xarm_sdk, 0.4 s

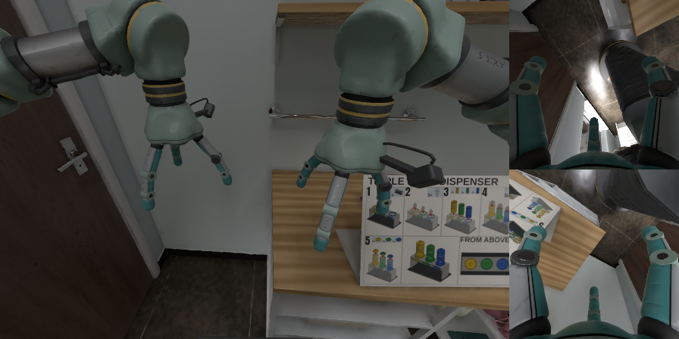R 362 -125 320, 0 0 -100, 0 100 0, 142, tips 0 -82 147, 71 41 147, -71 41 147. L 432 147 325, 0 0 -100, 0 -100 0, 142, tips 0 82 147, 71 -41 147, -71 -41 147. Base. Head 1 32. Camera 118 7 550, 84 1 -54, 1 -100 0
right.set_servo_cartesian([362.4, -125.3, 320.1, -179.8, -0.3, 179.9])
right.set_gripper_position(850)
right.move_thumb(0.0, -81.8, 146.7)
right.move_index(70.7, 40.8, 146.7)
right.move_middle(-70.7, 40.8, 146.7)
left.set_servo_cartesian([431.6, 147.0, 325.1, 179.7, 0.2, 0.1])
left.set_gripper_position(850)
left.move_thumb(0.0, 82.0, 146.6)
left.move_index(71.1, -41.0, 146.5)
left.move_middle(-71.1, -41.0, 146.5)
base.move(0.0, 0.0, 0.0)
head.move(0.8, 32.4)

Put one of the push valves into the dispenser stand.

right.set_servo_cartesian([359.9, -129.5, 320.5, -180.0, -0.1, 179.9])
left.set_servo_cartesian([429.0, 142.9, 326.7, 180.0, 0.1, 0.0])
base.move(-15.3, -54.1, 3.2)
